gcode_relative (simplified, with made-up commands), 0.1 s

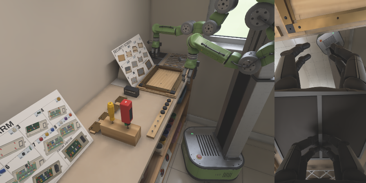R 493 -538 22, 0 0 -100, -40 -92 0, 3, tips 18 -9 146, 18 11 145, -18 4 145, -18 -6 145. L 307 31 93, 0 0 -100, -57 -82 0, 55, tips 18 35 146, 18 -35 146, -18 -35 146, -18 36 146. Base. Camera 598 1033 676, 4 -83 -56, -100 -3 -3

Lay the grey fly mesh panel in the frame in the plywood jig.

T1 G91 G1 X-0.4 Y-0.5 Z3.5 A0.0 B0.0 C0.0 S0.0
T2 G91 G1 X-1.1 Y0.6 Z-0.2 A0.0 B0.0 C0.0 S55.1
